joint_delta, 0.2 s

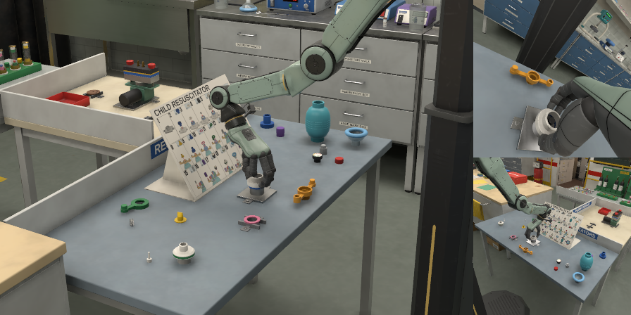R joints -16 27 43 14 -105 -157, 464 142 56, 0 0 -100, -99 13 0, 52, tips 20 21 148, 31 92 150, 8 91 150, -13 48 78. Torso joints 802. Base. Camera -915 1670 994, 64 -67 -39, -73 -68 -2

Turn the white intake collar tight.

R500499502500499500484t501515498i499494499m500493498r500500496 B500500500
